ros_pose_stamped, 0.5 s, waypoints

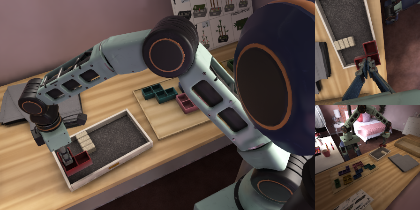R 418 421 107, 1 1 -100, -100 -10 -1, 2. Camera -118 366 876, 59 -29 -76, -45 -89 -2
pose: {position: {x: 0.4183, y: 0.4206, z: 0.1068}, orientation: {x: -0.740, y: 0.672, z: -0.001, w: 0.005}}
gripper: {position: 0.0018}

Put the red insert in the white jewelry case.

pose: {position: {x: 0.4185, y: 0.4244, z: 0.0771}, orientation: {x: -0.743, y: 0.669, z: -0.001, w: 0.005}}
gripper: {position: 0.0000}
